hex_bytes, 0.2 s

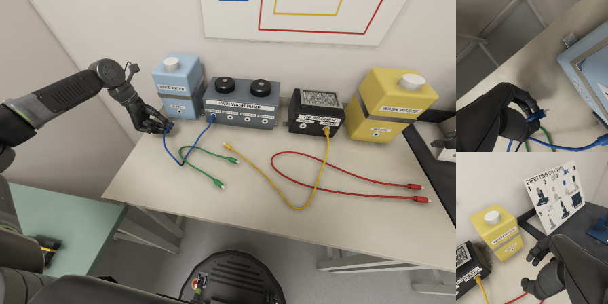R 440 272 223, -31 76 56, 93 13 34, 29, tips 15 25 124, 24 69 125, 6 69 125, -10 41 66, -22 39 60. L -226 424 436, 83 54 -15, 53 -84 -6, 8, tips 15 -37 124, 25 -61 126, 6 -59 124, -10 -43 56, -22 -42 50. Base. Head 12 46. Camera 484, -2 80 60, 100 3 0

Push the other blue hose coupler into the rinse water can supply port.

8037FE803800800800B2680080080080080080080080080080080080080080080090579881A7F58267C0FFF800800800800800800800800800800800800800800800800800800800800
